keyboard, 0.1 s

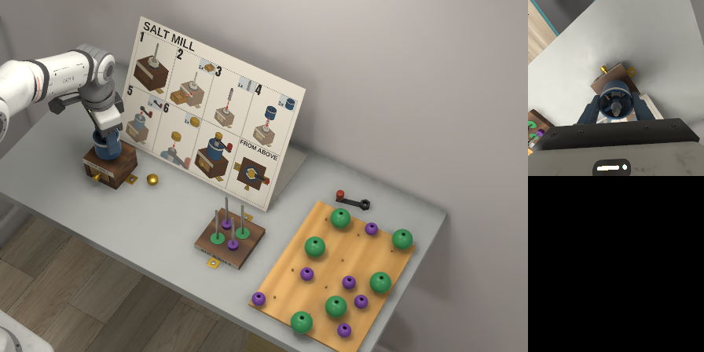R -310 1453 1214, 0 100 0, -50 0 87, 55. Base. Camera 1563, 2 79 61, 100 -2 0

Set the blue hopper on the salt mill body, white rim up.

> f4 x7
